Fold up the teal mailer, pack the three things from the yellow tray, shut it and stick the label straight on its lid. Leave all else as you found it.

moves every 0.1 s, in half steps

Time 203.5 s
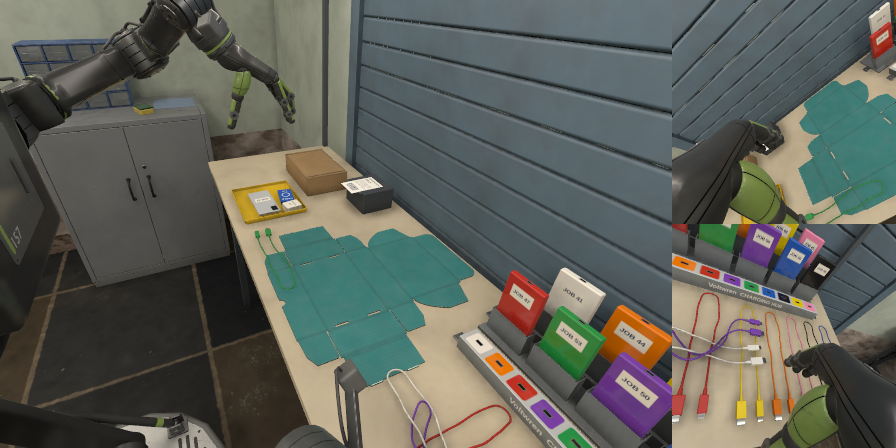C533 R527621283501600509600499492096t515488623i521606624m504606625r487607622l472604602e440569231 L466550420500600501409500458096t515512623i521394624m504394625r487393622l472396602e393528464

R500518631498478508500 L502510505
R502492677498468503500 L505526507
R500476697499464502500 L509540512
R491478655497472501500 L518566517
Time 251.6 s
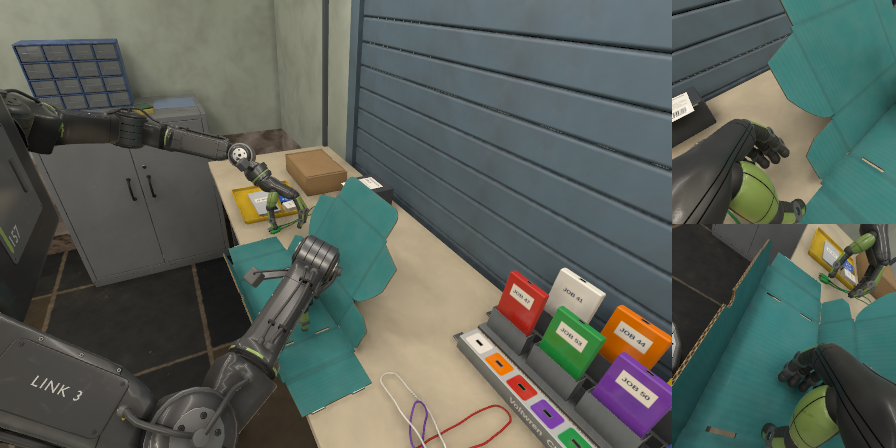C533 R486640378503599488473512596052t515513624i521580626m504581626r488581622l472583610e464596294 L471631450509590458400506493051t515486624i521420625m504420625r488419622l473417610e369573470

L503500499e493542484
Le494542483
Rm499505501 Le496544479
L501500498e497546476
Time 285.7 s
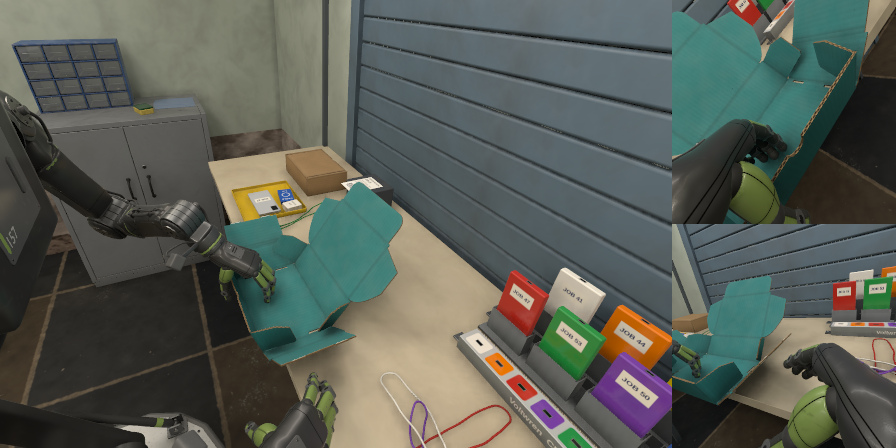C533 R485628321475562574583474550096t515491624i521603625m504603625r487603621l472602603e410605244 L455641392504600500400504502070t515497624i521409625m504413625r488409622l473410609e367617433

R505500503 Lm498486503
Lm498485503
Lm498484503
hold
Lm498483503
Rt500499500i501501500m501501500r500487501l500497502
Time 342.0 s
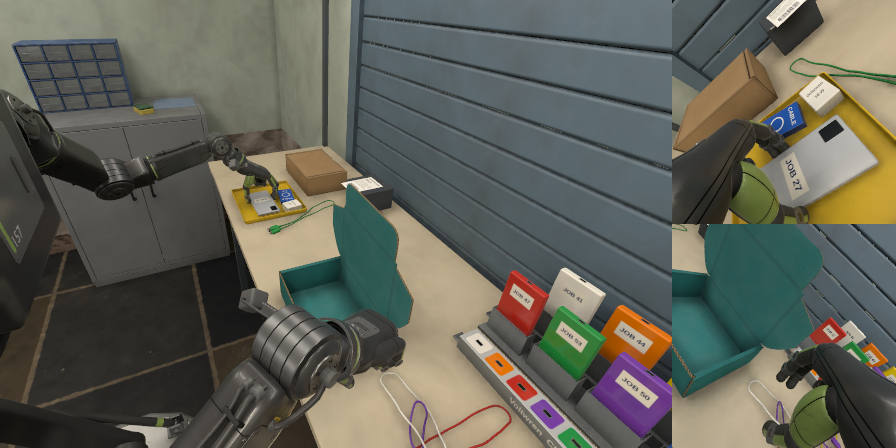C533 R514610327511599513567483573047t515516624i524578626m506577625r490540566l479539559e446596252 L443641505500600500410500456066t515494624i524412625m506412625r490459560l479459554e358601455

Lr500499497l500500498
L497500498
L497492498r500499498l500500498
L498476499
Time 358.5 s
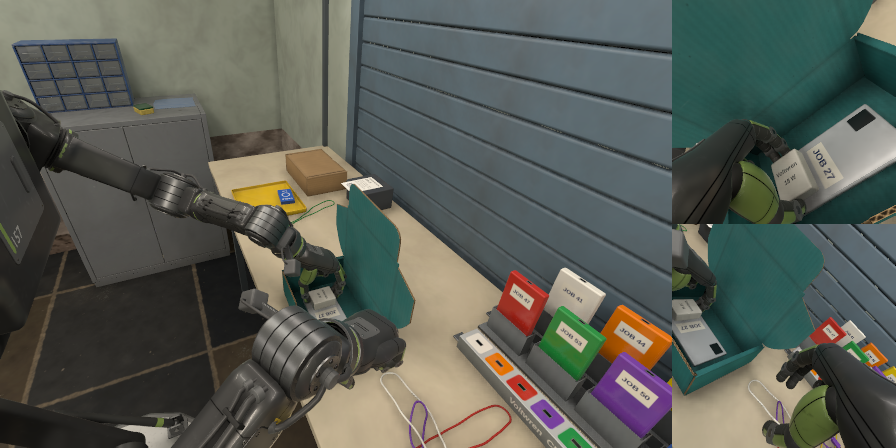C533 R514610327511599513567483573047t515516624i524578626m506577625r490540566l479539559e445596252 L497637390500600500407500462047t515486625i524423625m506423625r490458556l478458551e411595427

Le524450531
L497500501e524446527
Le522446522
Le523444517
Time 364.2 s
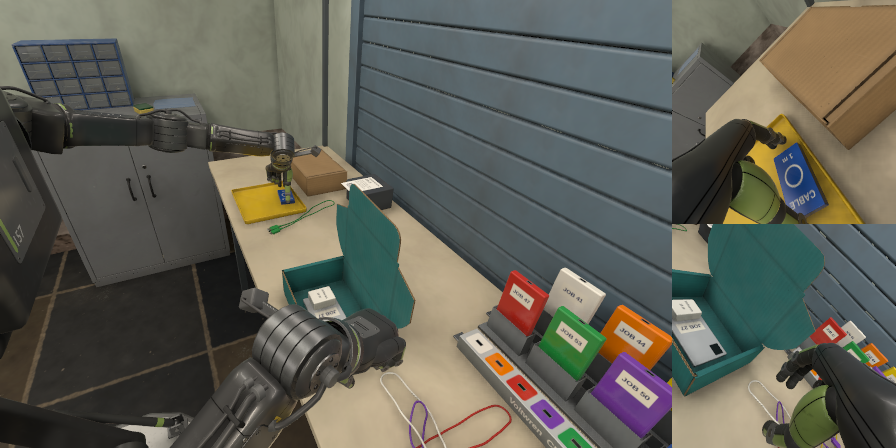C533 R514610327511599513567483573047t515516624i524578626m506577625r490540566l479539559e445596252 L463638510499600500528501404096t515510624i524398626m507396625r490459566l479461560e399571459

L497514498
L497510498
L498504499
hold
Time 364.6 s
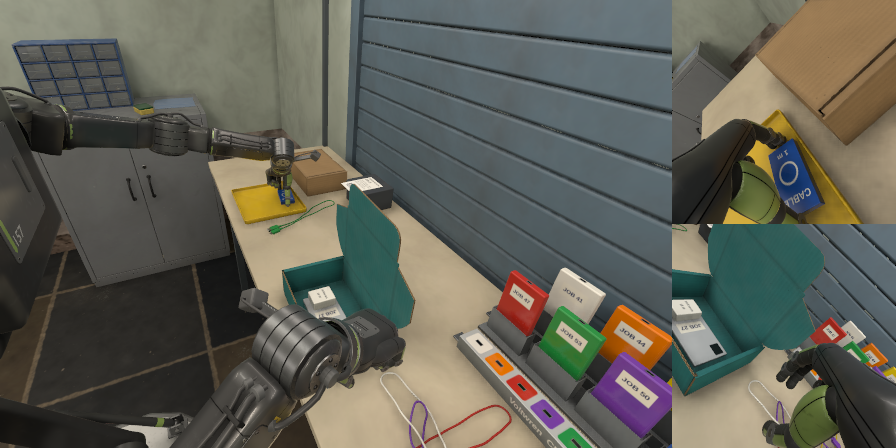C533 R514610327511599513567483573047t515516624i524578626m506577625r490540566l479539559e445596252 L462641510499600500528501404096t515510624i524398626m507396625r490459566l479461560e400573458

hold
Lt500493501i500502500m500505500
Li500502500
Lt500494500i500501499m500505500
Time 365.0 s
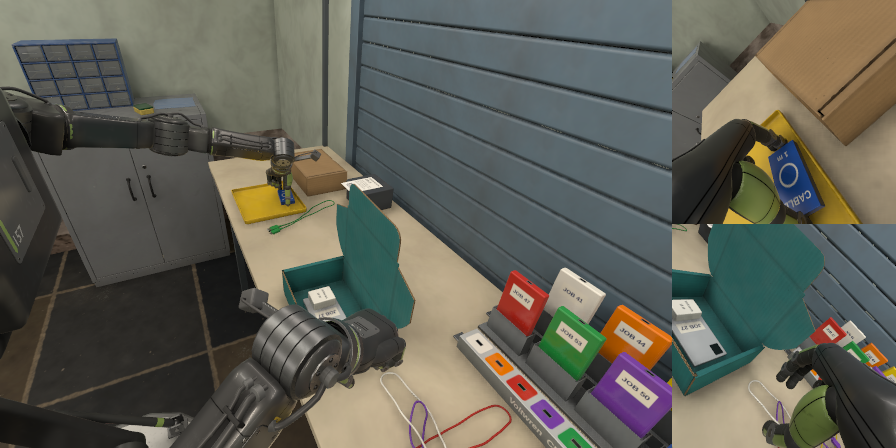C533 R514610327511599513567483573047t515516624i524578626m506577625r490540566l479539559e445596252 L463640510499600500528501404087t515504625i523403627m506400625r490459566l479461560e400573458

Lt500496500i500498499m500505500
Lt500501500i500493498m500505500
Lm500505500
Lm500505500
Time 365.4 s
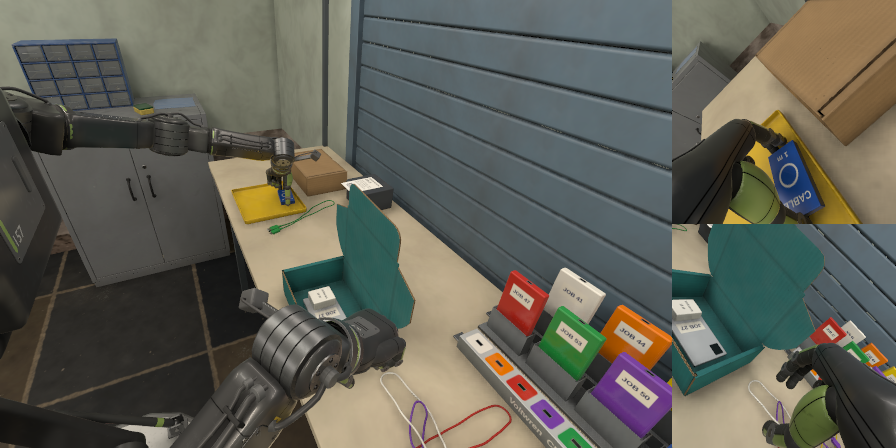C533 R514610327511599513567483573047t515516624i524578626m506577625r490540566l479539559e445596252 L463640510499600500528501404087t515505624i523399626m506406625r490459566l479461560e400573458

Lm500505500
Lm500505500
Lt500495501i500499500m500501500
Lt500490502i500501501m500502500r500500498l500499498
Lt500486502i500504501m500504500r500500497l501500497
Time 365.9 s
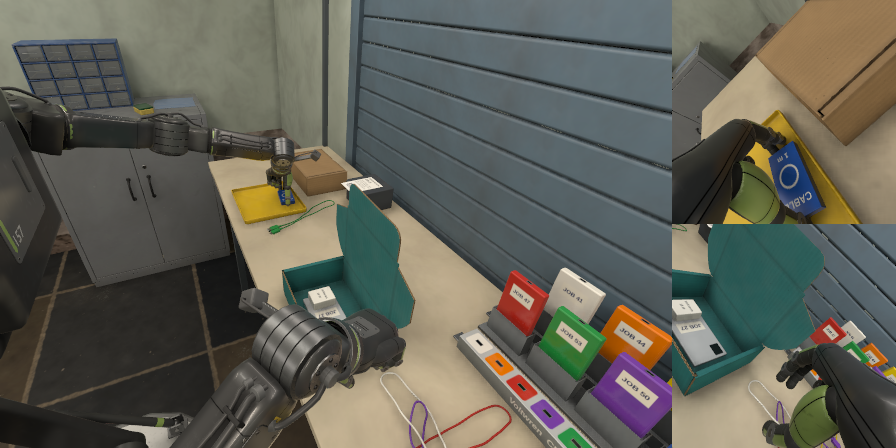C533 R514610327511599513567483573047t515516624i524578626m506577625r490540566l479539559e445596252 L463640510499600500528501404085t515503625i523398626m506407625r490459565l479461559e400573458

Lt500489501m500506500l501500497
Lm500508500r500500497l501500497
Lr500500497
Ll500500498
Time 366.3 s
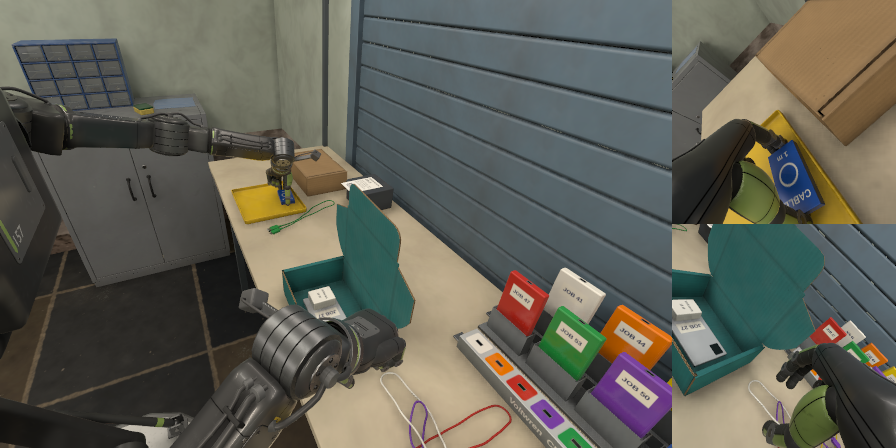C533 R514610327511599513567483573047t515516624i524578626m506577625r490540566l479539559e445596252 L463640510499600500528501404081t516501625i523404627m506407626r490459561l480461555e400573458

Lt499491501r500500497l500500498
hold
Lr500499497l500499498
L497494498
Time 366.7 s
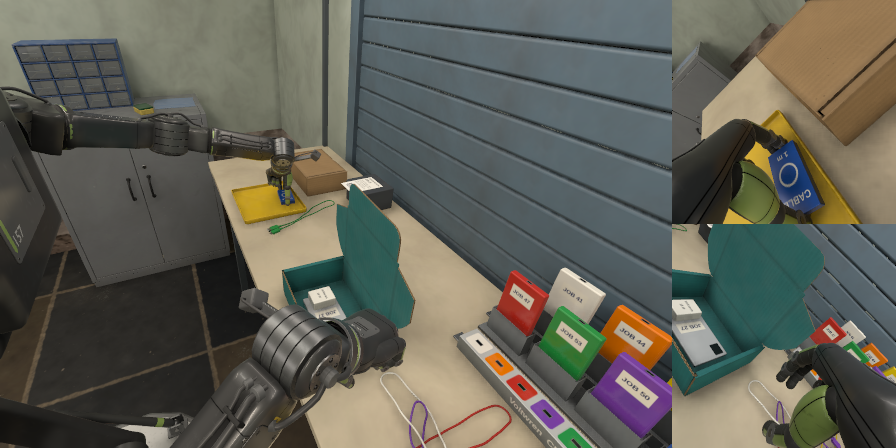C533 R514610327511599513567483573047t515516624i524578626m506577625r490540566l479539559e445596252 L463640510499600500528501404081t515501625i523404627m506407626r491459558l479460553e400573458

L497484498
L496468500r499499499l500499499e496480511
L496450500
L497434496502500501500
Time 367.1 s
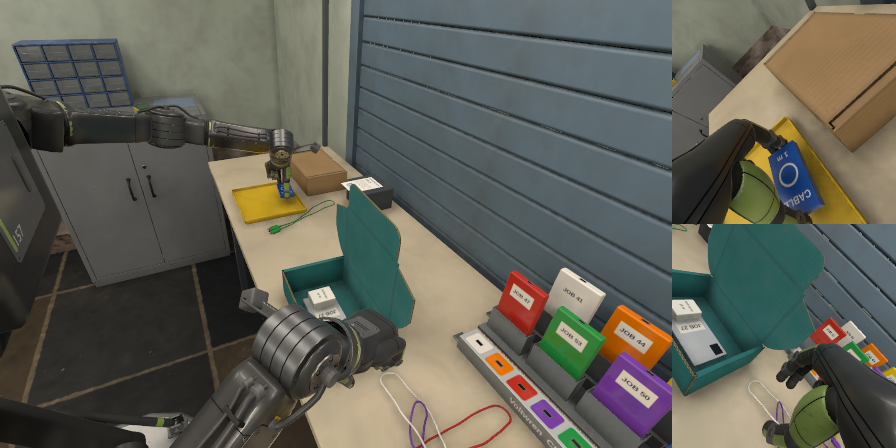C533 R514610327511599513567483573047t515516624i524578626m506577625r490540566l479539559e445596252 L462632510499600501528501404081t515501625i523404627m506407626r490458557l478459552e398569461

L499420493
L503426474500508500500
L509448443497522501500
L515470415497534501500
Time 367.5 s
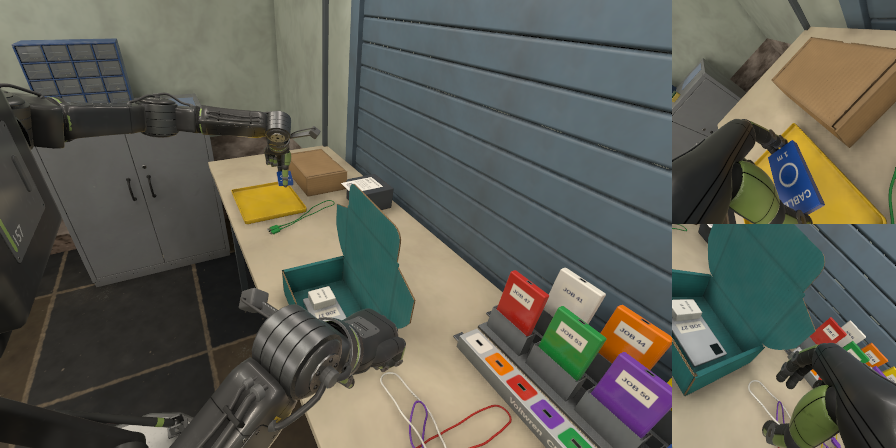C533 R514610327511599513567483573047t515516624i524578626m506577625r490540566l479539559e445596252 L464619502499600501518501402081t515501625i523404627m506407626r490458557l478459552e392564465

L520486394500542500500e479494513
L520494385500544500500
L522494382497544501500
L522494382497546501500
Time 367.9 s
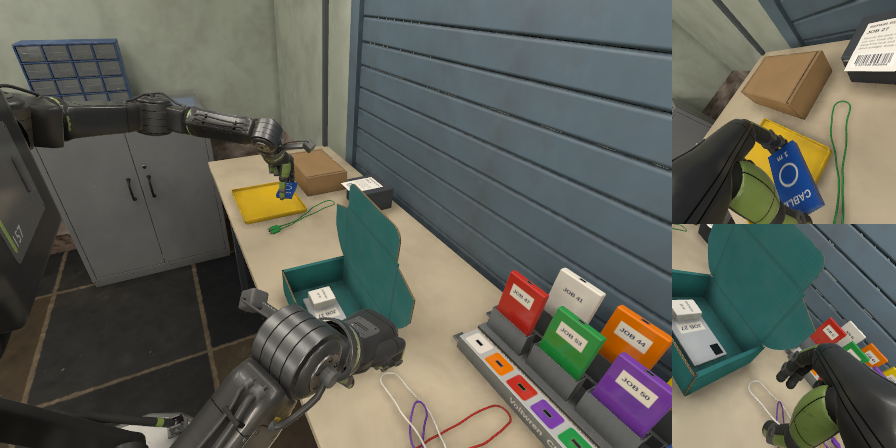C533 R514610327511599513567483573047t515516624i524578626m506577625r490540566l479539559e445596252 L468618480499600502489502401081t515501625i523404627m506407626r490458557l478459552e389563467

L522496382497548501500
L521494384497546501500e516500493
L521494384498546499500e522498489
L521492384498546499500e527502485
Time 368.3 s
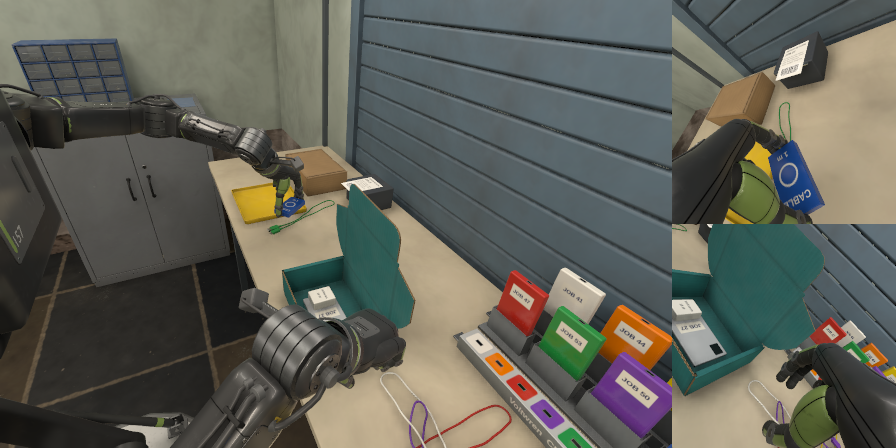C533 R514610327511599513567483573047t515516624i524578626m506577625r490540566l479539559e445596252 L474617451499600501451501413081t515501625i523404627m506407626r490458557l478459552e392564466

L520494383497546501500e531506481
L523496385497542501500e539506476
L529498386498538499500e547504469
L537498388498532499500e558506457
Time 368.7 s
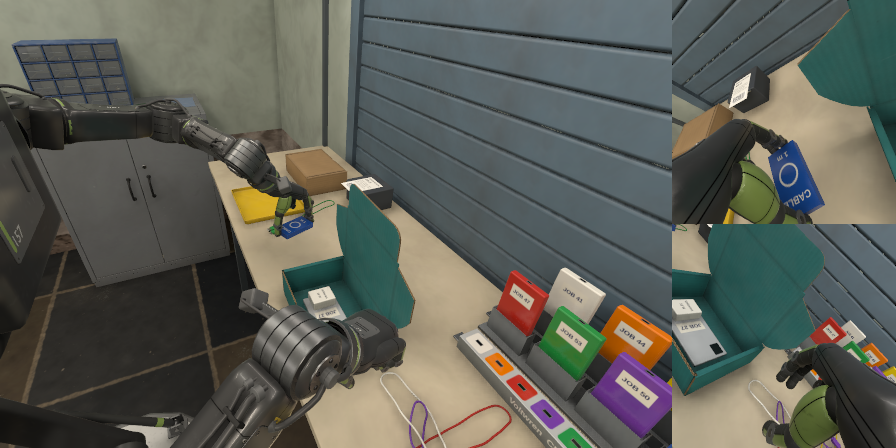C533 R514610327511599513567483573047t515516624i524578626m506577625r490540566l479539559e445596252 L480616426499600501426500432081t515501625i523404627m506407626r490458557l478459552e400565460

L544500392498524499500e564508446
L547502396500520500500e566506438
L549500395500520500500e566504431
L548500397498520499500e560502428
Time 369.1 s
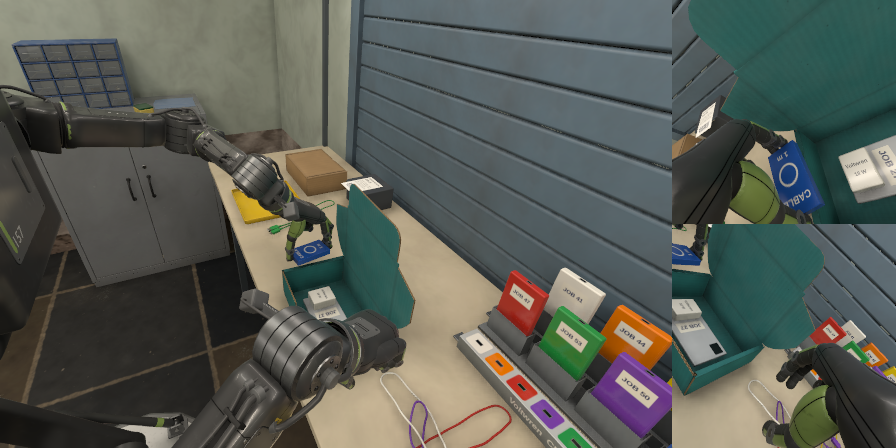C533 R514610327511599513567483573047t515516624i524578626m506577625r490540566l479539559e445596252 L491617402499600501416499445081t515501625i523404627m506407626r490458557l478459552e414566447

L548502397498520499500
L548502397501518498500
L547502396499518497500
L542500409498518499500
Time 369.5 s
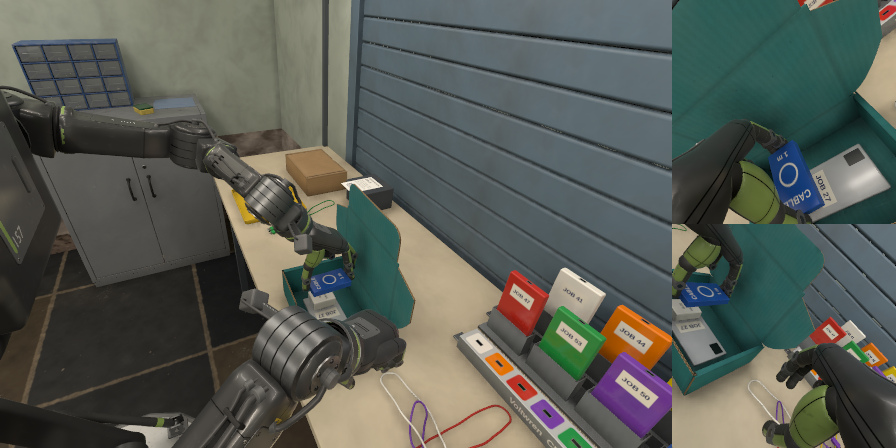C533 R514610327511599513567483573047t515516624i524578626m506577625r490540566l479539559e445596252 L501618379499600501409499458081t515501625i523404627m506407626r490458557l478459552e426567429

L532500431498514499500e526496437
L519498458499508497500e515494460
L506496485
L498498499
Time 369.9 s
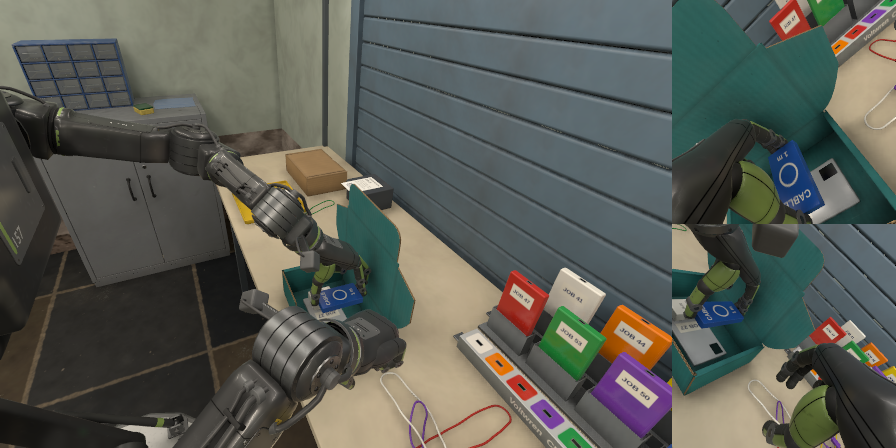C533 R514610327511599513567483573047t515516624i524578626m506577625r490540566l479539559e445596252 L505618371499600501407500462081t515501625i523404627m506407626r490458557l478459552e430566420

hold
hold
hold
hold
L495496504
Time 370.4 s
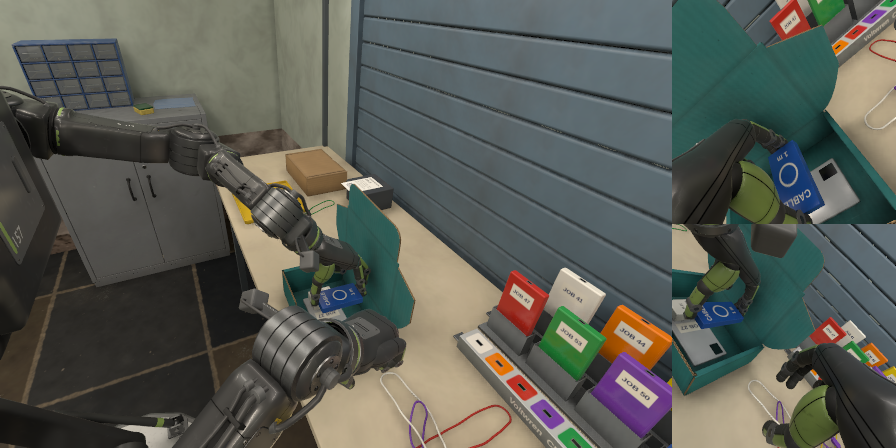C533 R514610327511599513567483573047t515516624i524578626m506577625r490540566l479539559e445596252 L505618371500600500407500462081t515501625i523404627m506407626r490458557l478459552e429567420

hold
hold
L497498501
hold
L497500501
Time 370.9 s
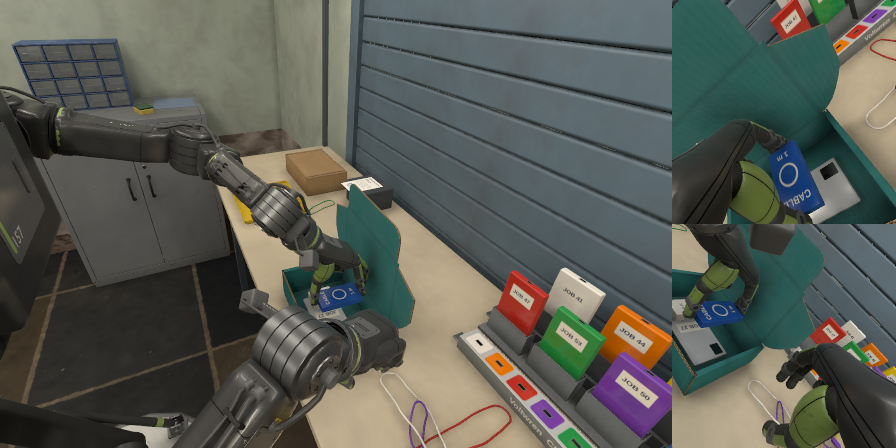C533 R514610327511599513567483573047t515516624i524578626m506577625r490540566l479539559e445596252 L505618371500600500407500462081t515501625i523404627m506407626r490458557l478459552e429567420

L496512500
L497530498
L497550496
L498562495
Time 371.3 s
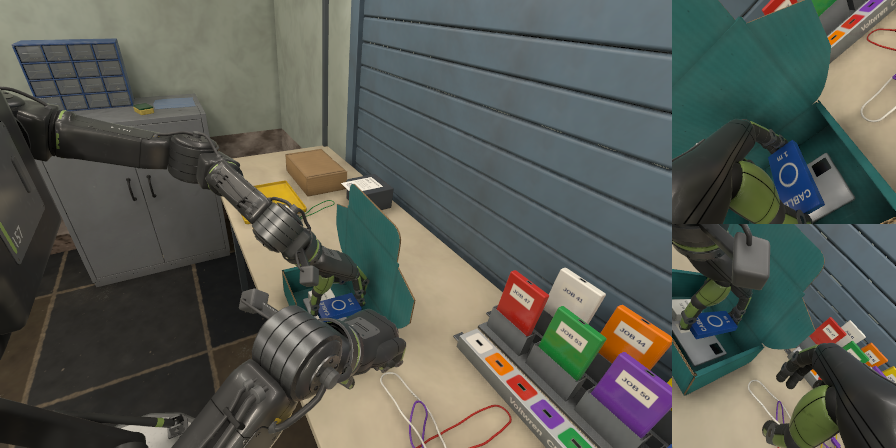C533 R514610327511599513567483573047t515516624i524578626m506577625r490540566l479539559e445596252 L505627371499600500407500462081t515501625i523404627m506407626r490458557l478459552e429570419

L497554496
L496540500
L496530500e498510492
L496522500
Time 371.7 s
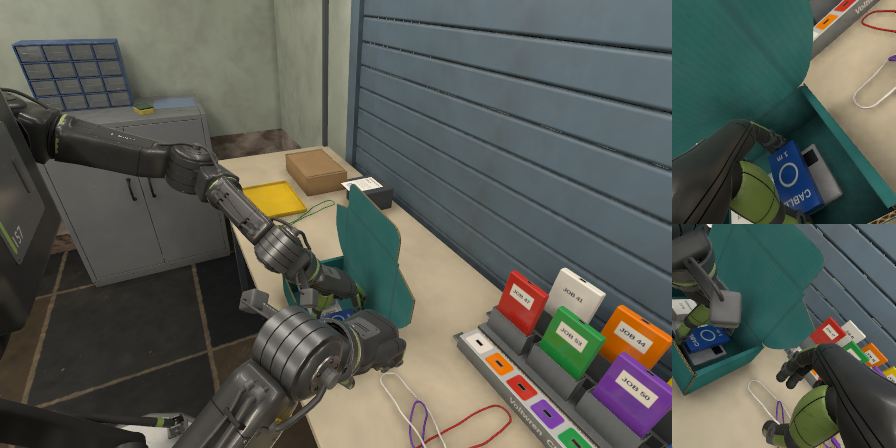C533 R514610327511599513567483573047t515516624i524578626m506577625r490540566l479539559e445596252 L505636370500600500407500462081t515501625i523404627m506407626r490458557l478459552e428575416

L497514501
L497510501
L497504501
hold
hold
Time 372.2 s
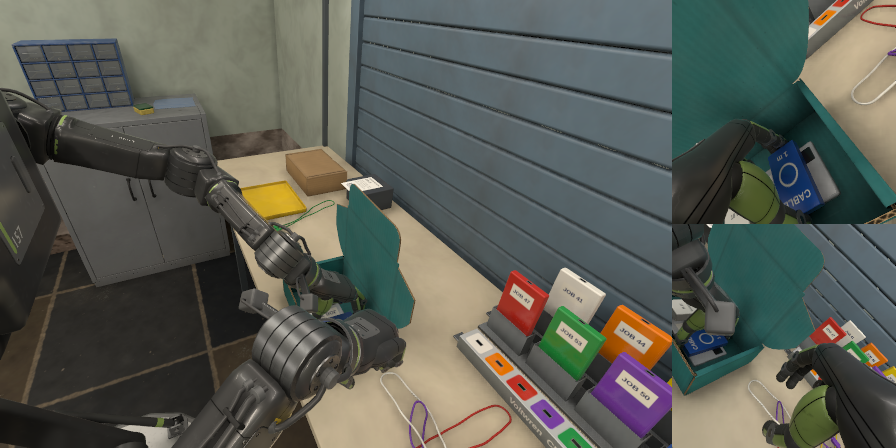C533 R514610327511599513567483573047t515516624i524578626m506577625r490540566l479539559e445596252 L505638370500600500407500462081t515501625i523404627m506407626r490458557l478459552e427576415

R484498505 Lt499496501i500499500m500504500
R466498508 Lt500501500i500499500m500501500
R445498513 L497496501t500502500i500498500m500498500
R428498519498502499500e471516491 Lt500503500m500496500
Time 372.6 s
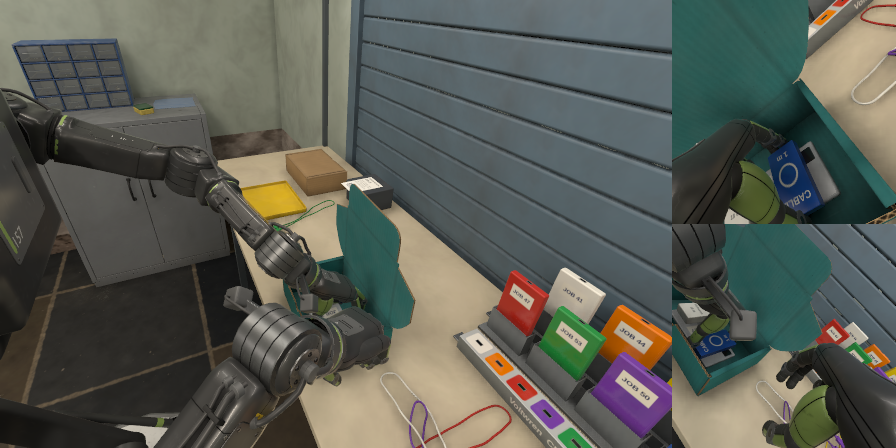C533 R508610328511599513567483573047t515516624i524578626m506577625r490540566l479539559e443597251 L505638370500600500407500462084t515503625i523403627m506406625r490458557l478459552e427576416

R419500521e469518494 L497492501i500501500
R422500521e471516495 L497486501t500502500i500502501m500496500r500500501l500500501
R438500516500500500500e480512496 L497472501t500502500i500499500m500494500r500502503l501502503
R459498512 L497456501t500502499i500497499r500501506l501502505
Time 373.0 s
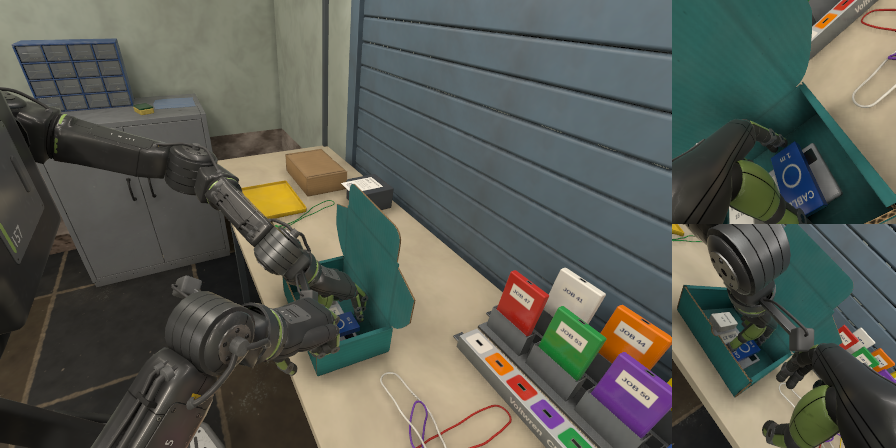C533 R492610332512598513567482572047t515516624i524578626m506577625r490540566l479539559e437600250 L505635370500600500407500462090t515507625i523403627m506400626r490459558l478460553e428575416

R478498506500500500500 L496434500i500496499r500500504l500501504
R492498502 L493416501t500501500i501496499r500500503l500500502
L479422513500502500500i501496499r500500502l500500502e502458533
L465436531499506497500t500495500i500501499m500505500r500501504l501500503e489468556
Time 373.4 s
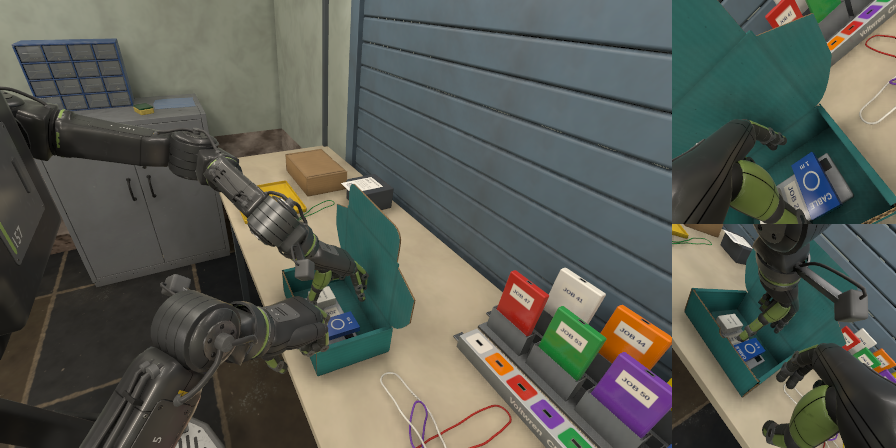C533 R490611333512598513567482572047t515516624i524578626m506577625r490540566l479539559e436601249 L503620371500600500407500463094t515508624i524399626m506398626r490459563l478461557e429568421

L446460552500512496500t500489500i500509500m500511500e468488583
L433480568501516494500t500489500i500510500m500511500r500500502e453496597
L426490575501516494500t500490500i500509500m500511500e440500599
L426490575500516496500t500489500i500509500m500512500e431498595
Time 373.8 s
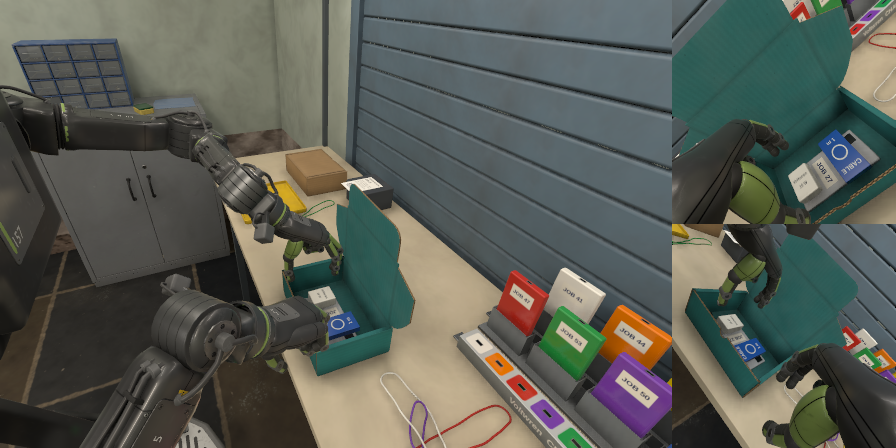C533 R490611333512598513567483572047t515516624i524578626m506577625r490540566l479539559e436601249 L490614385505600501404505473070t515495625i524410626m506410626r490460566l479461560e419566442

L427490574500518496500t500489500i500509500m500512500e425490589
L427492574501518494500t500497500i500509500m500505500
L427490574501516494500t500498500i500503500m500504500
L426490575500516496500t500498500i500503500
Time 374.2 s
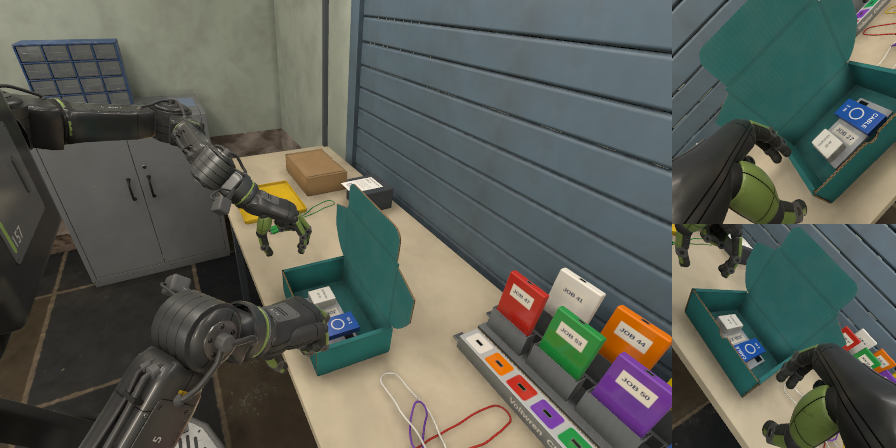C533 R490611333512598513567482572047t515516624i524578626m506577625r490540566l479539559e436601249 L475612401510600501402510485052t515487625i524420626m506420626r490460566l479461560e400564460

L428490576500516496500
L428488576501516494500i500504499m500502499e382478556
L426488575501518494500t500499500i500501500m500500499e373472546
L431490571501516494500e376470534
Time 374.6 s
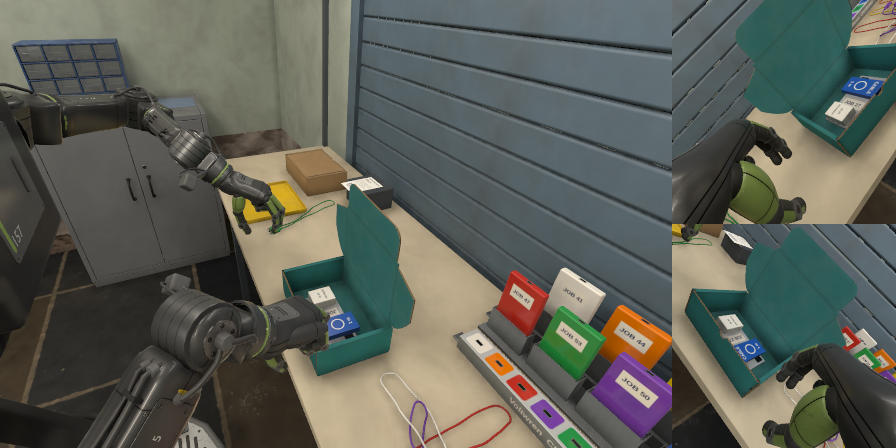C533 R490611333512598513567482572047t515516624i524578626m506577625r490540566l479539559e436601249 L459610418514599500401514498047t515485625i524423626m506423625r490460566l479461560e374560473

L445492558500512496500i500499500
L460494539499508497500m500500501
L480496519
L494498506500502500500
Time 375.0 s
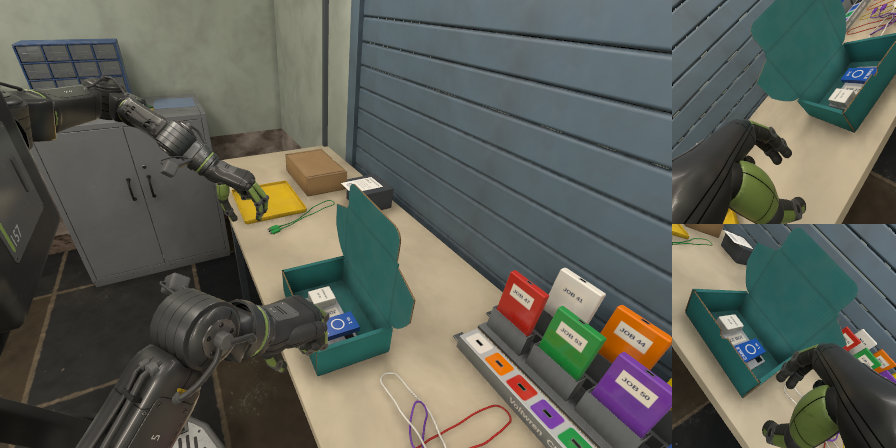C533 R489610333512598513567482572047t515516624i524578626m506577625r490540566l479539559e436601249 L451609427517599499402517505047t515485625i524422626m506422625r490460566l479461560e358556476

hold
hold
hold
hold
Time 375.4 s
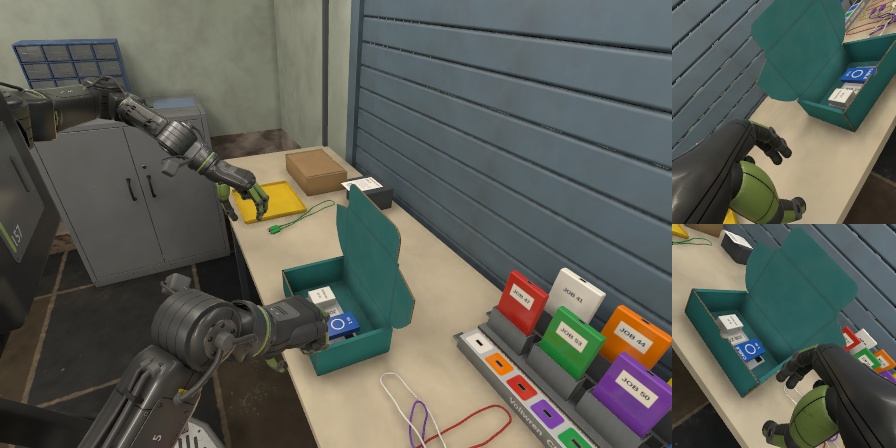C533 R490611333512598513567483572047t515516624i524578626m506577625r490540566l479539559e436601249 L451609427517599499402517505047t515485625i524422626m506423626r490460566l479461560e357556476

B504498500
B514491500
B526482500
B536475500
